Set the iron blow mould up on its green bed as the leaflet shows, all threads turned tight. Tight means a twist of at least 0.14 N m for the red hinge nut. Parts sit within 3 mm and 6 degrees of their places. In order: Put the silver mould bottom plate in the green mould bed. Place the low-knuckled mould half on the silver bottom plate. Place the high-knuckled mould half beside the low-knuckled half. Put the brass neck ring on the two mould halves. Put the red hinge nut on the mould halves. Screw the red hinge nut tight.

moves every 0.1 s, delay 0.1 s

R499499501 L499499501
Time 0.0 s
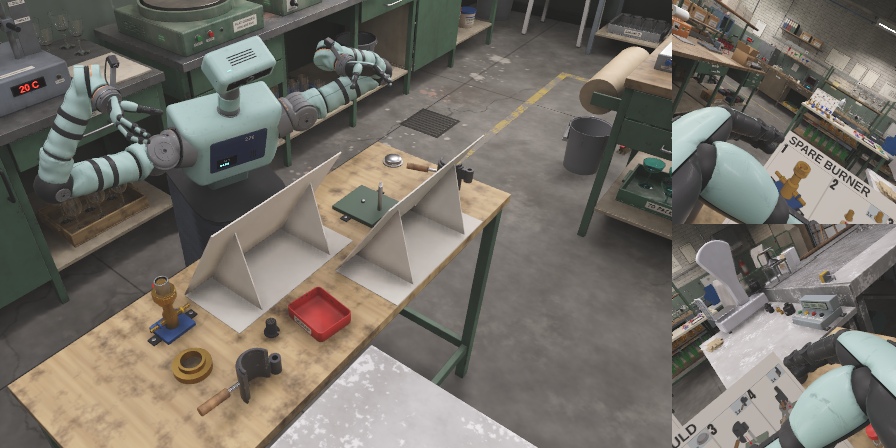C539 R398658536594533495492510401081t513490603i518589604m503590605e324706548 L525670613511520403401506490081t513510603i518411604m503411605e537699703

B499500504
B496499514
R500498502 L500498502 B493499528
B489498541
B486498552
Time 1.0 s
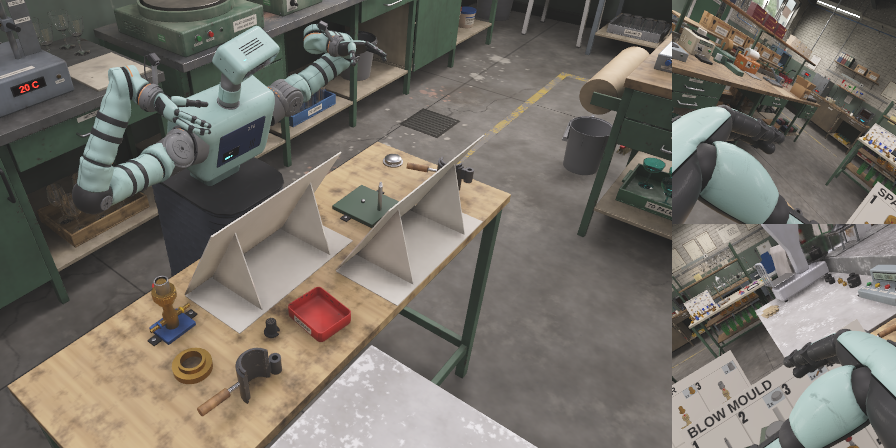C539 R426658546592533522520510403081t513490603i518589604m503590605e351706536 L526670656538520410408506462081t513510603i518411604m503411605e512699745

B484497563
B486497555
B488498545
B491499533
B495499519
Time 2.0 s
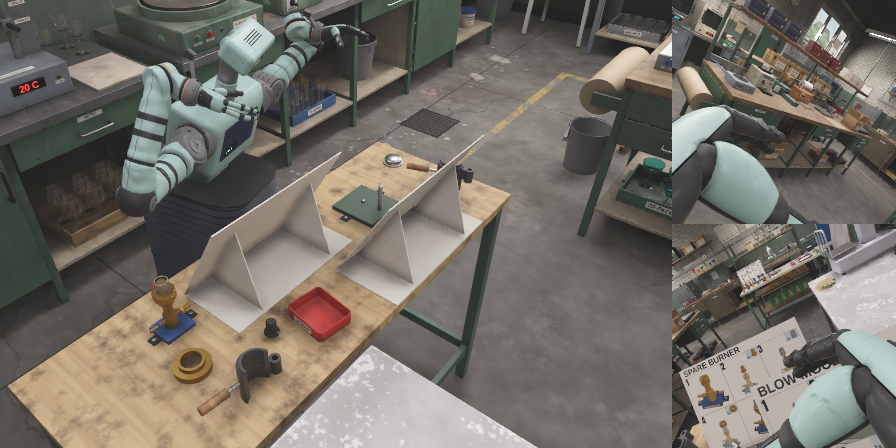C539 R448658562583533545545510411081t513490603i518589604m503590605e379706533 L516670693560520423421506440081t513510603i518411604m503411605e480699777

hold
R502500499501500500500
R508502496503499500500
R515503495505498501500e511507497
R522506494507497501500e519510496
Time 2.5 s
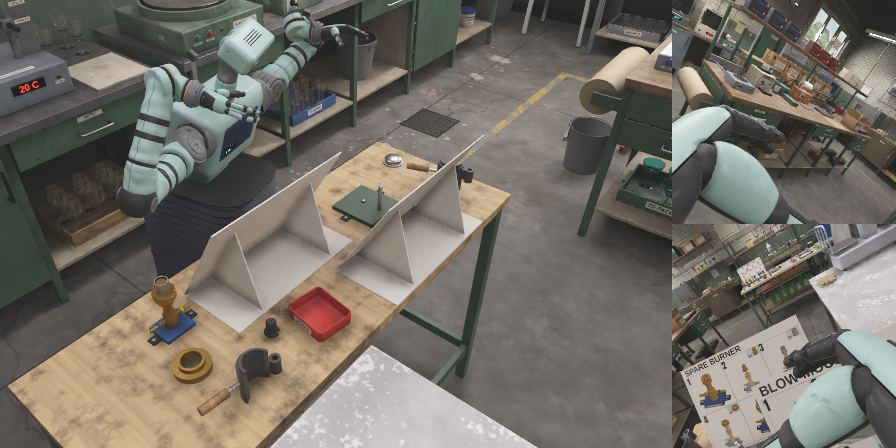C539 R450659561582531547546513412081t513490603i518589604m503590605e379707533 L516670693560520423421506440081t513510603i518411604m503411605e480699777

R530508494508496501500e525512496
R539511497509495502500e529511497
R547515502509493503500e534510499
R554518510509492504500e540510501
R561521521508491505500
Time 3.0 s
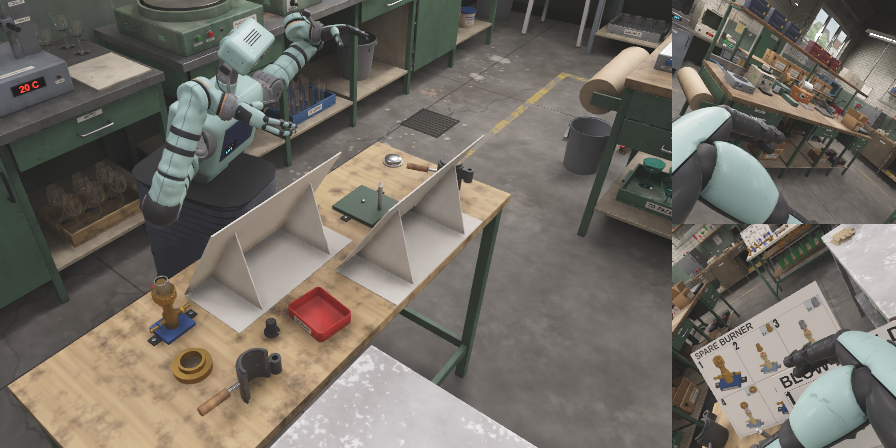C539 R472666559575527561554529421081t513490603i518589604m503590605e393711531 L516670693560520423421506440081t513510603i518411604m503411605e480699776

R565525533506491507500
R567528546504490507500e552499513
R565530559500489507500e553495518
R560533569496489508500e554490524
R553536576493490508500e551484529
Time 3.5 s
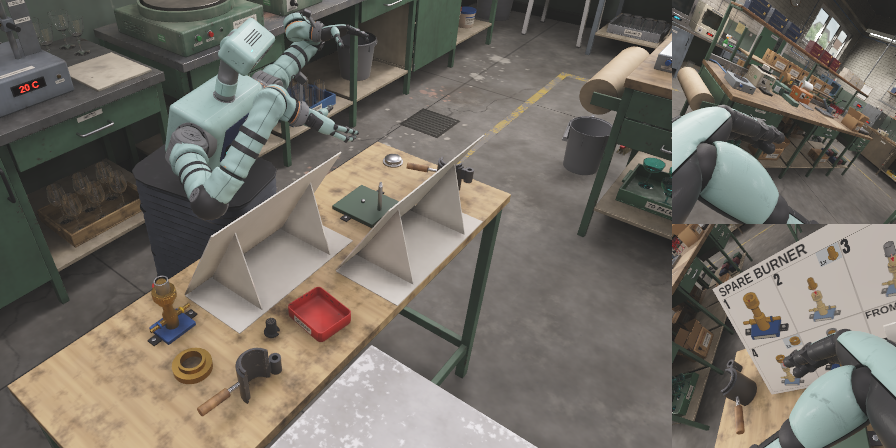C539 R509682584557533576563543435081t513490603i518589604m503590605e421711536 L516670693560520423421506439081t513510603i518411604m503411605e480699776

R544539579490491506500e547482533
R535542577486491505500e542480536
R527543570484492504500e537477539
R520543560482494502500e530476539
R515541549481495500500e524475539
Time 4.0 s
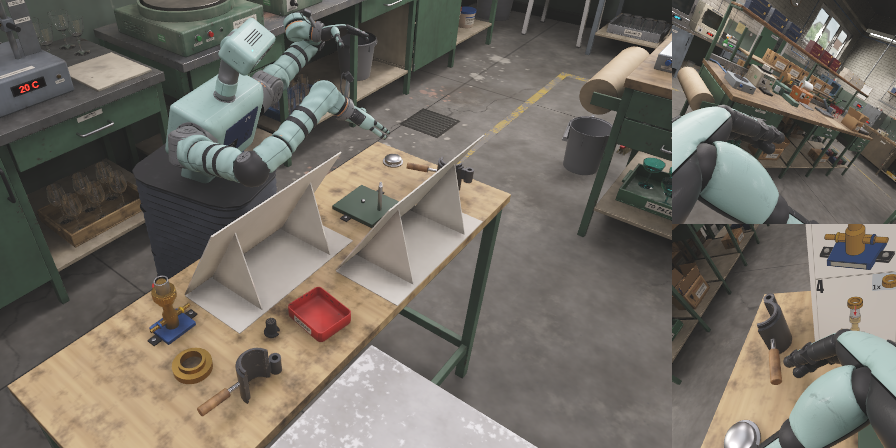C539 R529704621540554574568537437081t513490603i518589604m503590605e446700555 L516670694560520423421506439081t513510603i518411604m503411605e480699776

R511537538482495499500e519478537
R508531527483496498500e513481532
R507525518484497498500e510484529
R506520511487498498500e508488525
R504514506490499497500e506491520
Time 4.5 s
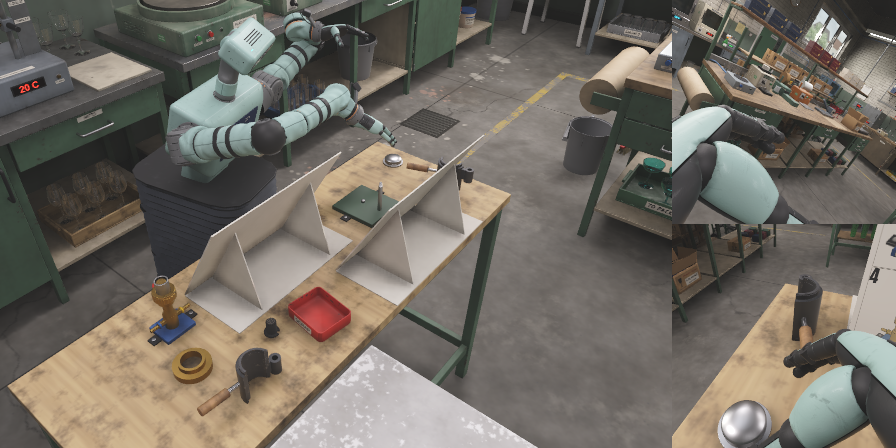C539 R537726641534577553574512434081t513490603i518589604m503590605e456688574 L516670694560520423421506440081t513510603i518411604m503411605e480699776

R502507503493499498500e503492514
R500503501496499499500
hold
hold
hold
hold
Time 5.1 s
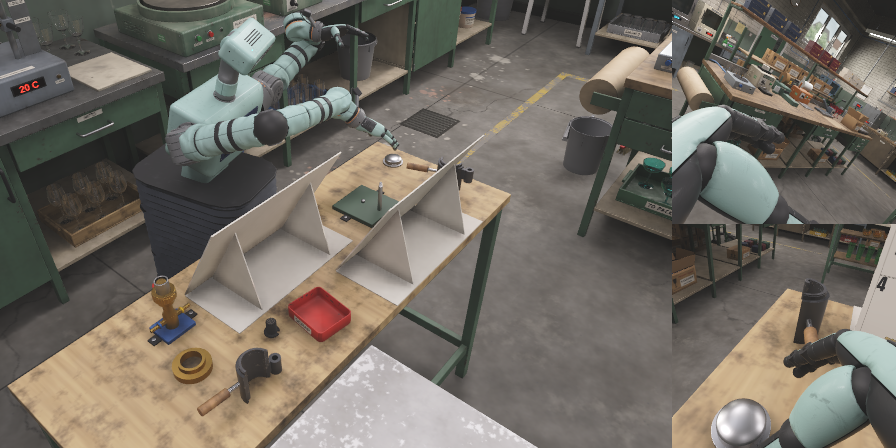C539 R539730642536581546575504434081t513490603i518589604m503590605e457684580 L516670694560520423421506440081t513510603i518411604m503411605e480699776

R498498500
R497497500
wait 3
Rm500499500
Ri498500500m500487500
Ri497500500m500460488
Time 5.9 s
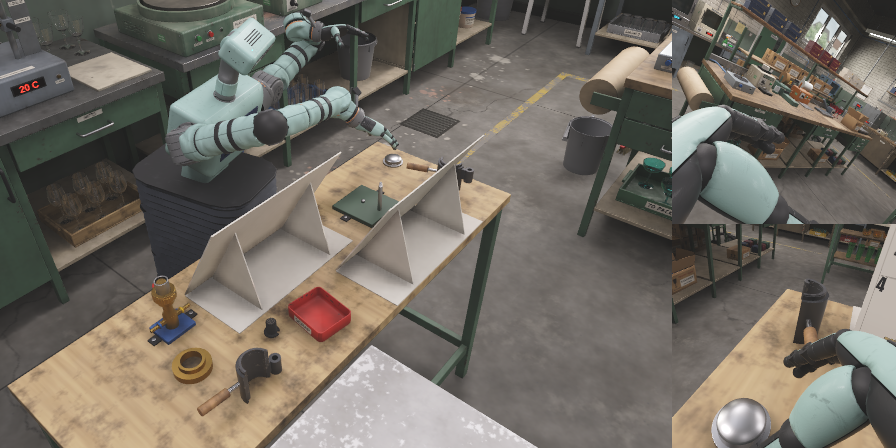C539 R538729642536581546575504434081t513490603i518589604m503589605e457684580 L516670694560520423421506440081t513510603i518411604m503411605e480699776

Ri496500500m501453471
Ri497500500m502464460
Rm502484469
Ri499500500
Rm500499494
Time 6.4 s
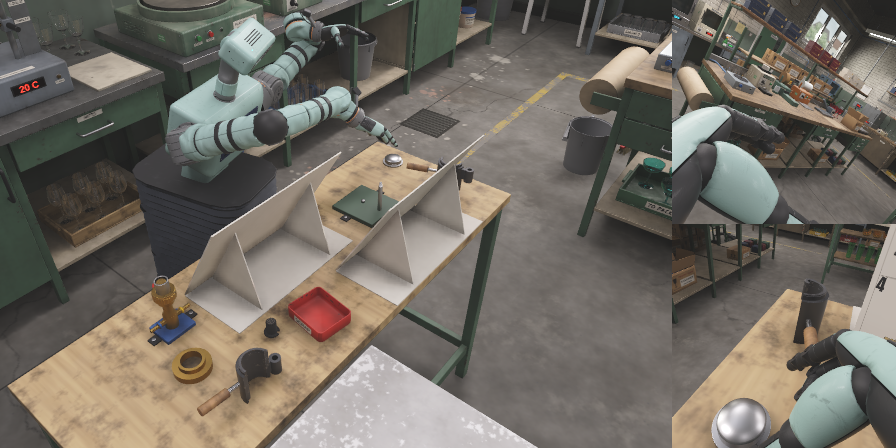C539 R538729642536581546575504434061t513490603i513589604m505537566e457684580 L516670694560520423421506440081t513510603i518411604m503411605e480699776

hold
R500501501499501499500t500505501i500495501m500500499
R503507502499503496500
R505514503499504495500t500505501
R507518504t500505501i500496501
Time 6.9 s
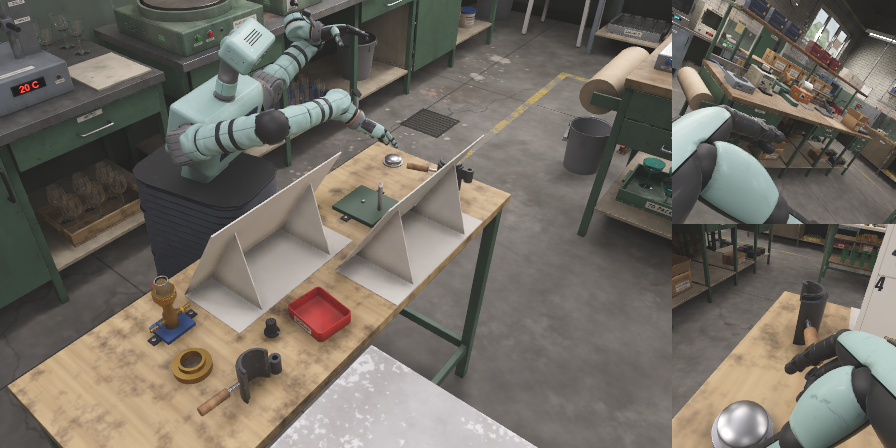C539 R540732642540580544574501432054t513494604i513584605m505537562e458684581 L516670694560520423421506440081t513510603i518411604m503411605e480699776

R507516503500501499500t500502500i500499500
R504513502
R502507501
R500502500
hold
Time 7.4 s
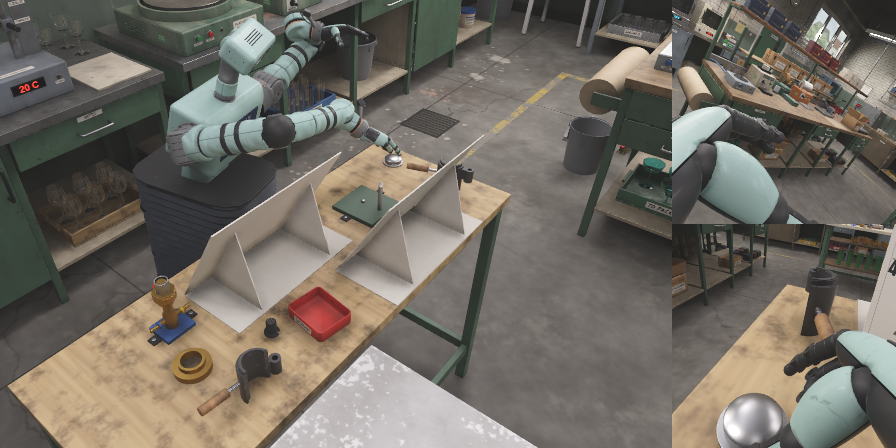C539 R543740644542580543572500431051t513497604i513583605m505537562e461689585 L516670694560520423421506440081t513510603i518411604m503411605e480699776

hold
R504503502
R510509504
R509513505
R506515503
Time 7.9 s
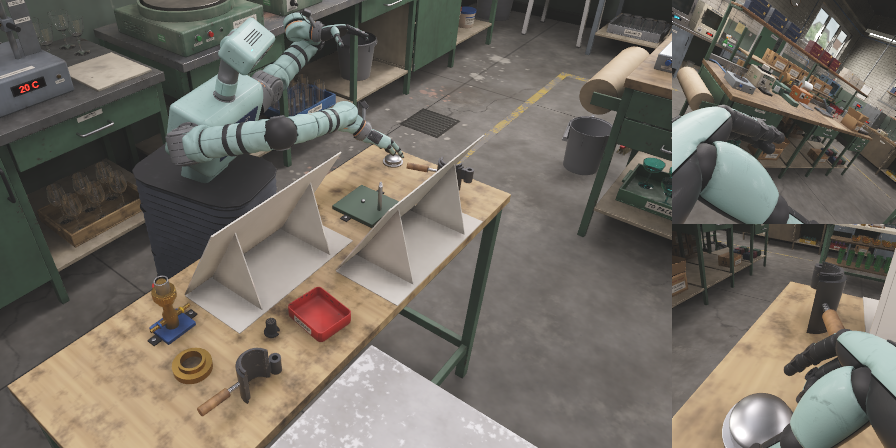C539 R546742645541580543572500431051t513497604i513583605m505537562e463692587 L516670694560520423421506440081t513510603i518411604m503411605e480699776

R502514501
R500509500
R499504500
hold
R498499499
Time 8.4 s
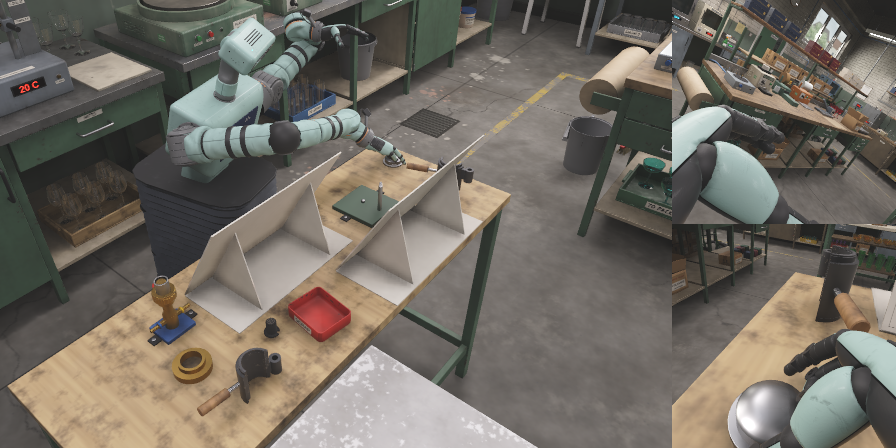C539 R548749646542580543572500431051t513497604i513583605m505537562e465696589 L516670694560520423421506440081t513510603i518411604m503411605e480699776

hold
Rt500503500i500496500
Rt500506500i500494500
Ri500494500
Rt500505500i500494500
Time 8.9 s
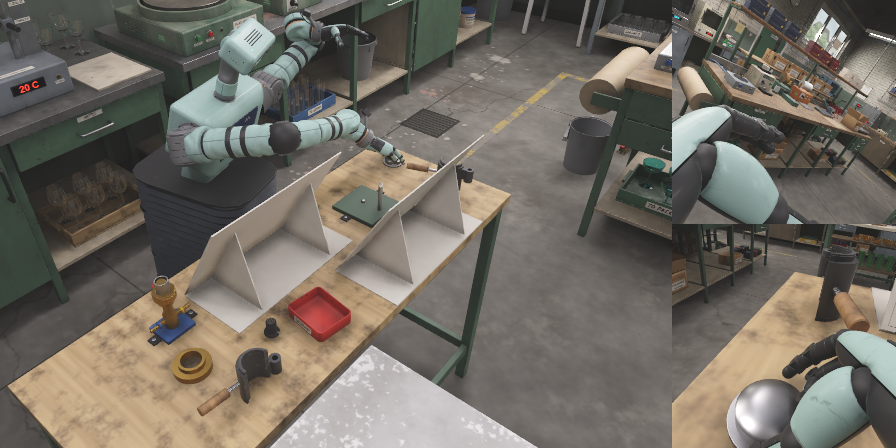C539 R548749646542580543572500431046t513499604i513579605m505537562e465697588 L516670694560520423421506440081t513510603i518411604m503411605e480699776

Rt499505500i499494500
Rt499505500i499494500
Rt500504500i500494500
Rt500504500i500495500
Rt501500500i500498500
Rt501509500i501490500m500500499
Rt501519498i502481497m500500497
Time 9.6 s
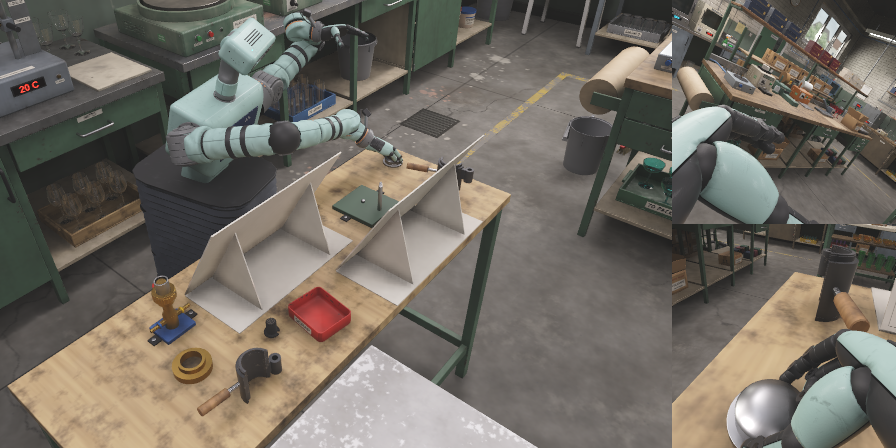C539 R548749646542580543572500431033t513507605i513569605m505537562e465697588 L516670694560520423421506440081t513510603i518411604m503411605e480699776

Rt501525496i502475495
R499497500i502476495m500500497
R499493500t501526495i503474494m500500497
R498489500
R498484499m500500497
R498481499
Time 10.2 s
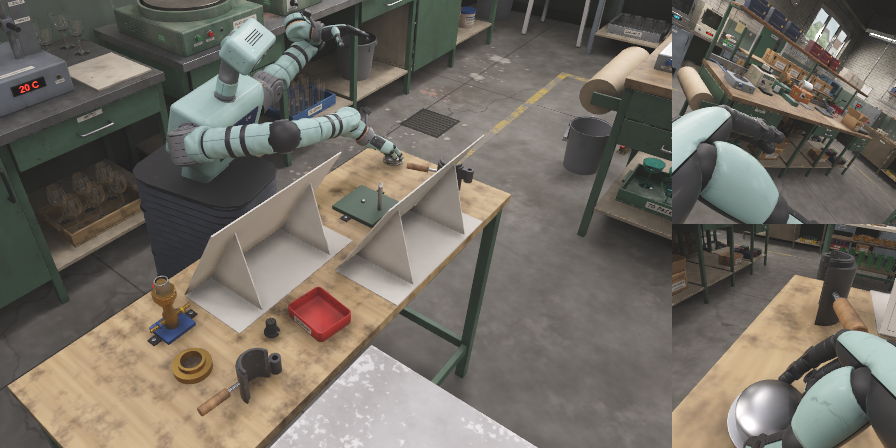C539 R548747646542580543572500431032t511508604i513568605m505537557e464695588 L517670694560520423421506440081t513510603i518411604m503411605e480699776

R498479499
R498482499t504525495m500500498
R498489499
hold
Rm500501498
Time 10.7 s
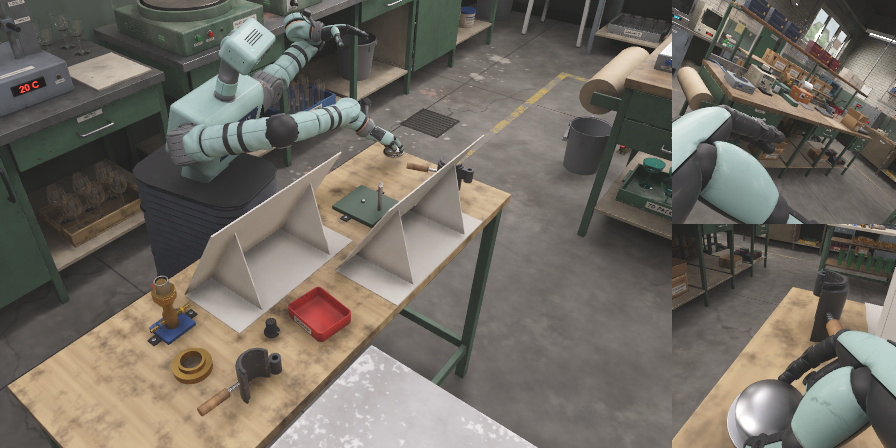C539 R548740646542580543572500431032t512508604i513568605m505537554e463691588 L516670694560520423421506440081t513510603i518411604m503411605e480699776

hold
R497496499500501500500
R495491496500503500500
R492486492500506499500
R487485485500508500500
R483486479500508500500
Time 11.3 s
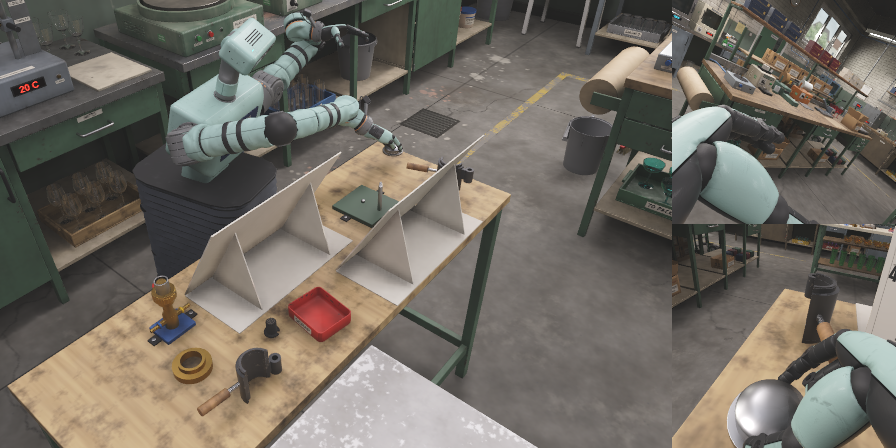C539 R546737644544580541569499427032t512508604i513568605m505538552e462689588 L517670694560520423421506440081t513510603i518411604m503411605e480699776

R479487471500508500500
R477488464500508500500t504526496
R475490459500508500500
R475490455500507501500
R476492452500506501500
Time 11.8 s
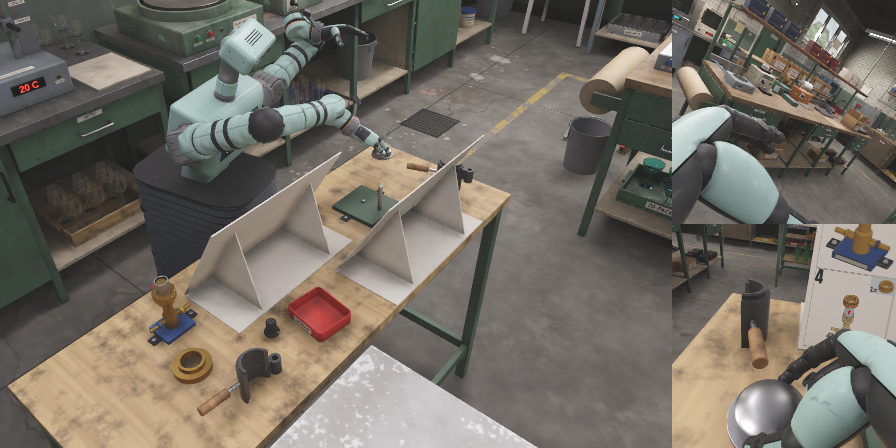C539 R535731627550579534557500418032t513508604i513568605m505538552e453680575 L516670694560520423420506440081t513510603i518411604m503411605e480699776

R478494451500505501500
R480496451500504501500
R482499451499504500500
R486504456
R489508463500501501500
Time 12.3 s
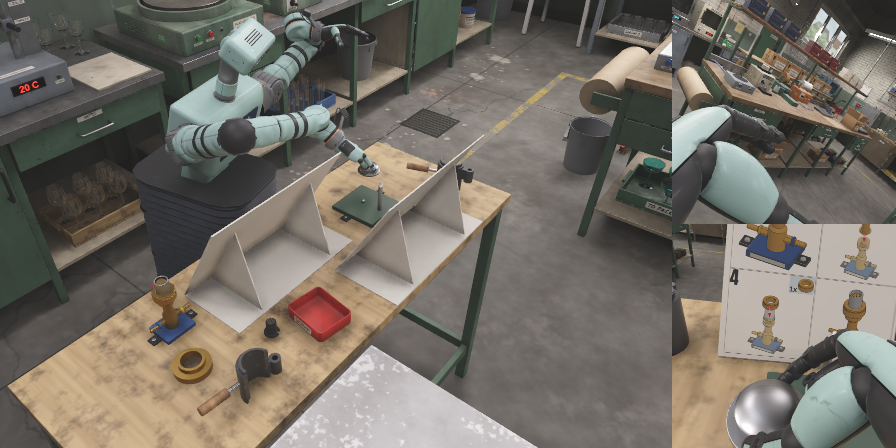C539 R525729603553579530550500413032t513508605i513568605m505538552e438678557 L516670694560520423420506440081t513510603i518411604m503411605e480699777

R492512472
R495515480
R497514489
R498510496
R498504499
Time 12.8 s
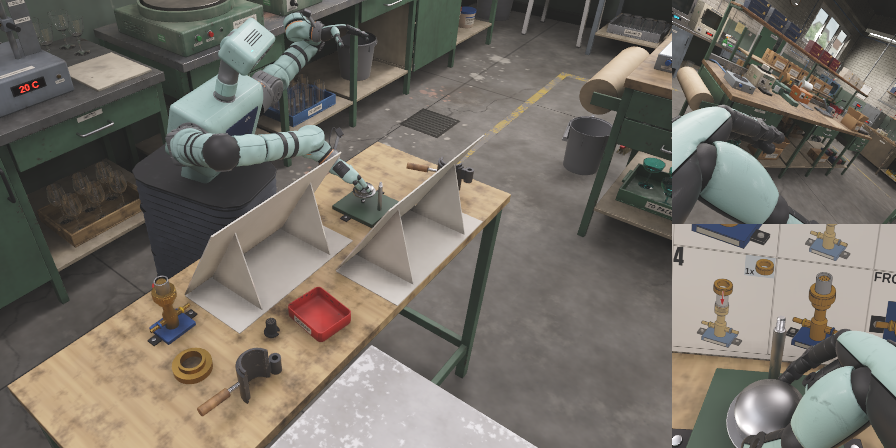C539 R521737587553580529548500412032t513508605i513568605m505538552e431684548 L516670694560520423420506440081t513510603i518411604m503411605e480699777

R498499500
hold
hold
hold
R498500500
R498502500
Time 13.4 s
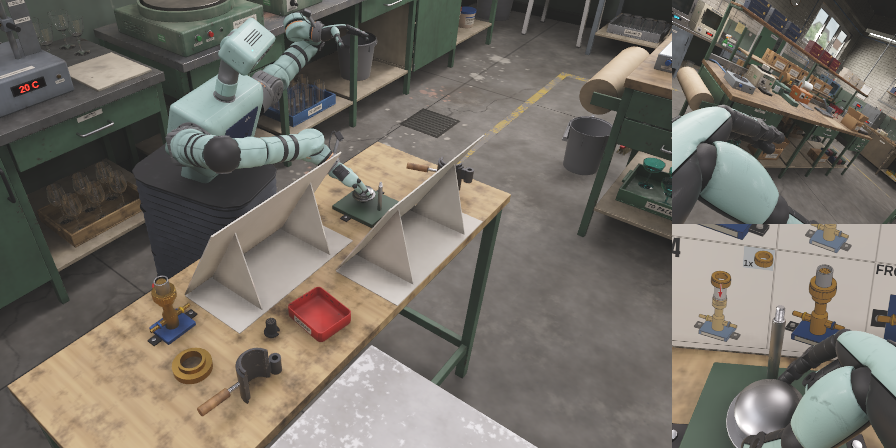C539 R521739586553580529548500412032t513508605i513568605m505538552e431685548 L516670694560520423421506440081t513510603i518411604m503411605e480699777

R498502500
R498502500
R498503500
R498503500
R498503500
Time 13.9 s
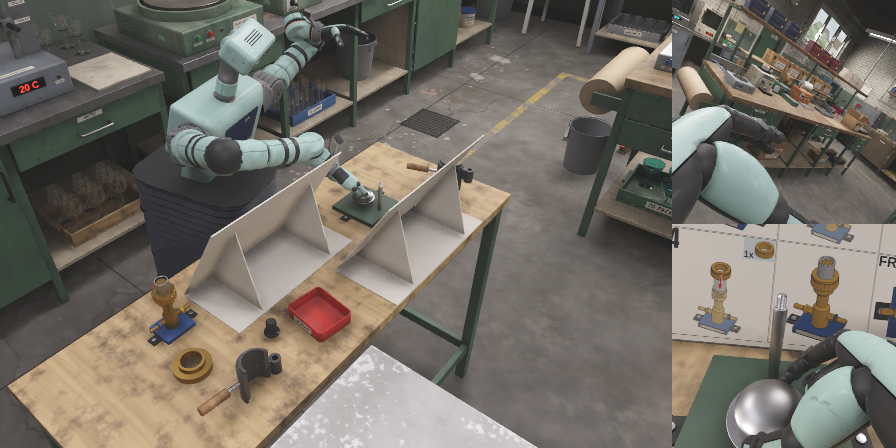C539 R520742586553580529548500412032t513508605i513568605m505538552e432686548 L516670694560520423421506440081t513510603i518411604m503411605e480699777

R498502500
R498502500
R498503500
R499503500
R499502500
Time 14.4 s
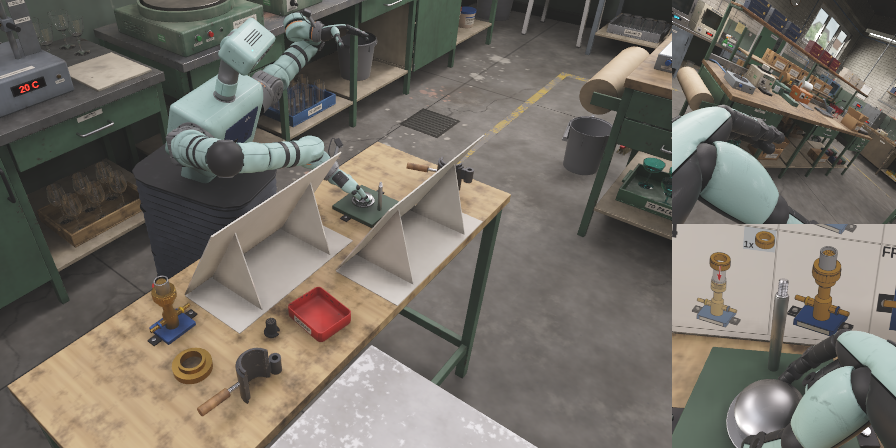C539 R520745586553580529548500412032t513508605i513568605m505538552e432687548 L516670694560520423421506440081t513510603i518411604m503411605e480699777

R498500500
hold
hold
R499498500
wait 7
Rt502524496i501475495
R499499500t501512499i500488499
R499500501500499500500t500499500i501500500
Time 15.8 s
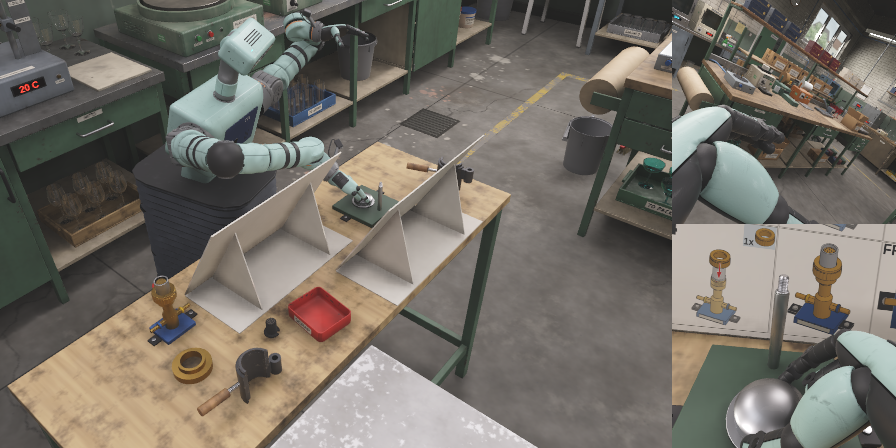C539 R520746586553580529548500412032t514508605i513568605m505538552e433688548 L516670694560520423421506440081t513510603i518411604m503411605e480699777

Ri501501500
R499500500t500498500i501501500
Rt500498500i500501500
Rt500497500i500502500
Rt500492500i500509500m500499504
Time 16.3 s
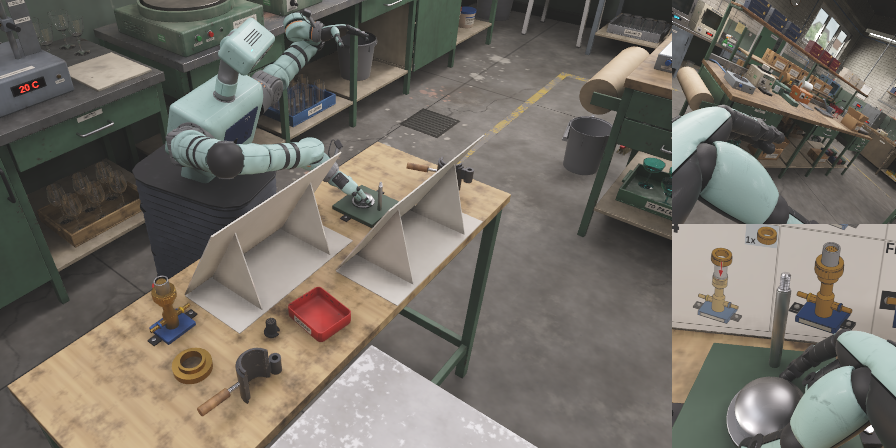C539 R520746587552580530549500413036t514506605i513571605m505538552e433688548 L516670694560520423421506440081t513510603i518411604m503411605e480699777

Rt499492500i499510500m500500505
Ri500506500m500500505
Ri500502500m500500505
Rm500499504
R497493499m500499504
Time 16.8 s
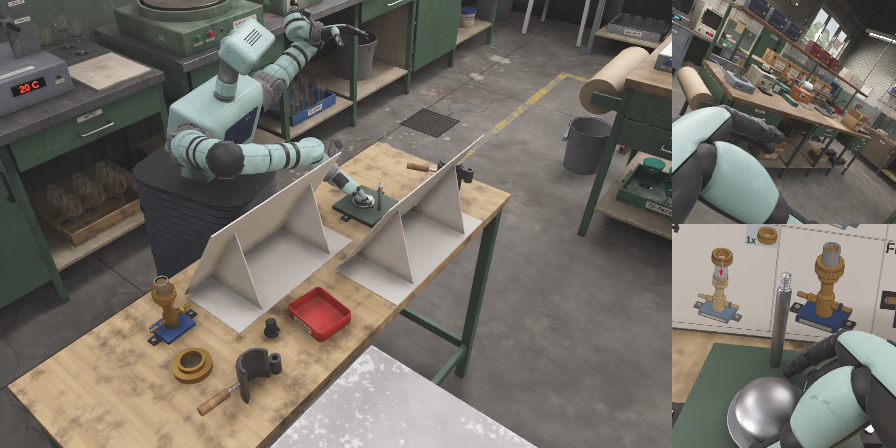C539 R520746587552580530549500413049t513497605i513581605m505537559e433688548 L516670694560520423421506440081t513510603i518411604m503411605e480699777

R495487497t500501500
R492480496
R491474496
R490466496499501501500
R490459496499504502500
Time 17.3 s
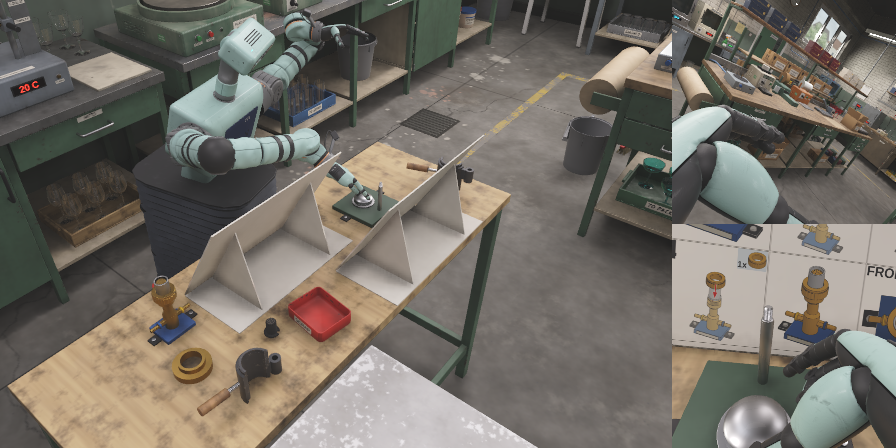C539 R517737585552580529549500413048t513498605i513581605m505536562e428684547 L516670694560520423421506440081t513510603i518411604m503411605e480699777

R489452499498512505500
R488448503497520508500
R483447507498524511500
R477448509499526512500
R474453507500526512500
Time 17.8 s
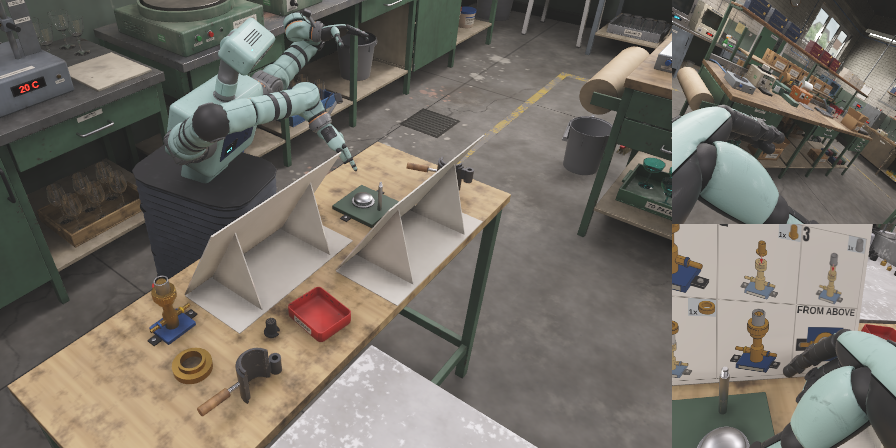C539 R510710585547588511519502402048t513498605i513581605m505536562e425667556 L516670694560520423421506440081t513510603i518411604m503411605e480699776

R474458504502524511500
R477464501503519509500
R481471498504515508500e498488517
R487478495504512506500e500494510
R492485495504508504500
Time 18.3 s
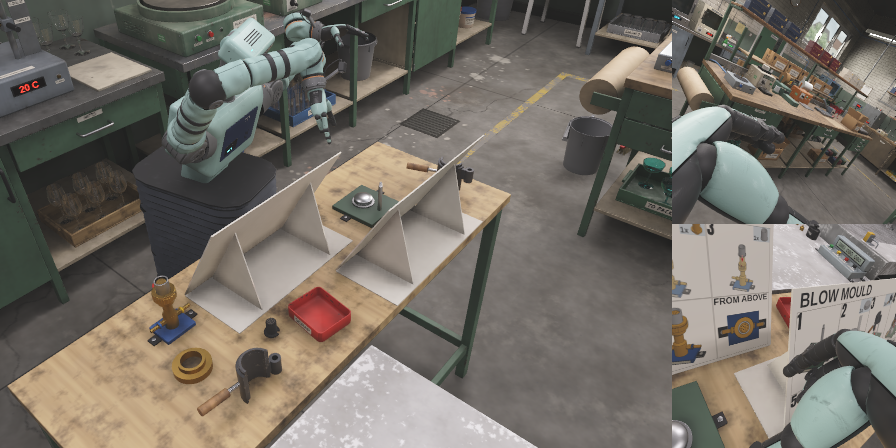C539 R497691587533594502482509402048t513498605i513581605m505536562e423653571 L516670694560520423421506440081t513510603i518411604m503411605e480699776

R495491497502504502500
hold
R499498499
hold
R498498499 L498497500
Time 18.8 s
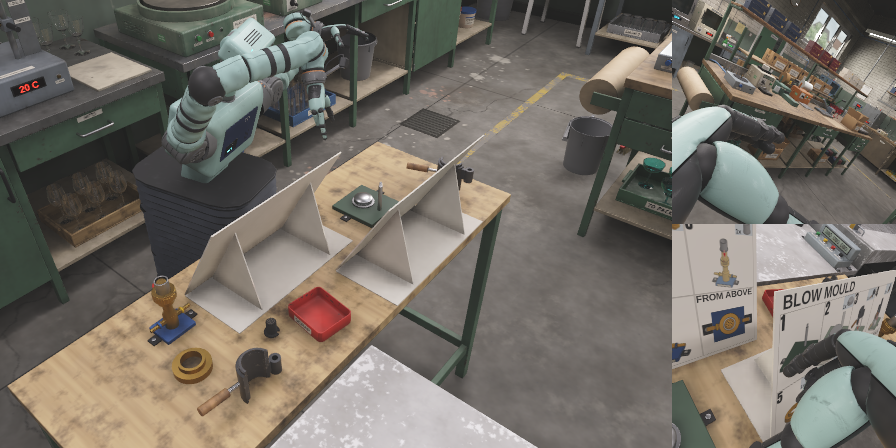C539 R496688586531595503476511404048t513498605i513581605m505536562e422652573 L516670694560520423421506440081t513510603i518411604m503411605e480699776

R497491500e497491505 L496491501e499494500
R496481501500500499500e493479510 L495482501500500499500e497485502
R495474502e492472512 L494475502e494477503
R496474501e495472512 L495474501e493474503
R499477499e498475511 L499476499e493473502
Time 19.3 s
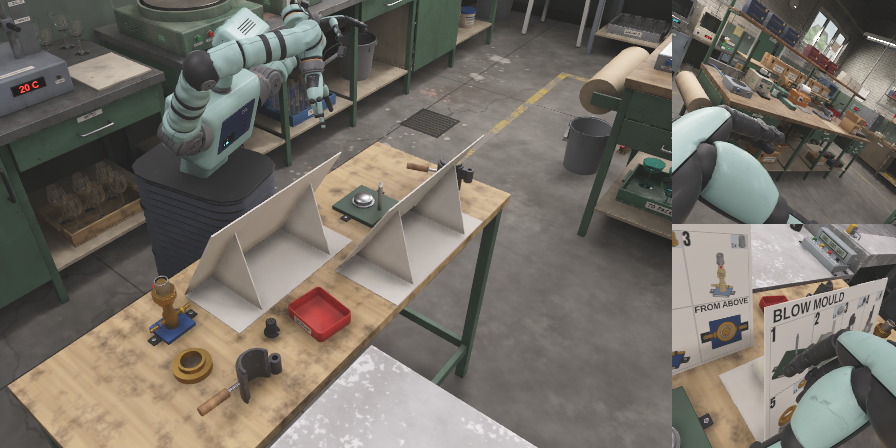C539 R495680586532595503476511403048t513498605i513581605m505536562e419643577 L515663694560519423421507440081t513510603i518411604m503411605e479693777

R501484497e500478508 L502482498e494476503
R503492496e502482505 L503490497e494481503
R502498498501500500500e503492503 L502497498500500501500e498491502
R500501499 L501501499
R499500499500500500500
